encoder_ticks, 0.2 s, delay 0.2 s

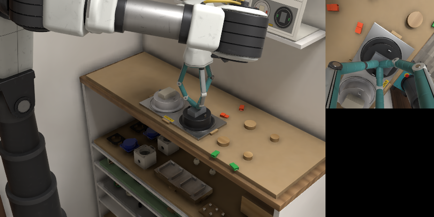R joints 79 54 -103 122 71 -75 -110, 473 -203 939, 2 0 -100, -100 -4 -2, 0, tips 0 -8 197, 4 2 196, -5 3 196. Torso joints 497. Base. Camera -375 -1000 1688, 56 63 -55, 74 -67 -2
2944,2657,874,3438,2851,1194,797,0,0,-8,197,4,2,196,-5,3,196,497,0,0,2048

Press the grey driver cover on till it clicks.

2952,2656,880,3443,2871,1178,798,21,0,-18,199,16,10,199,-16,10,199,497,0,0,2048
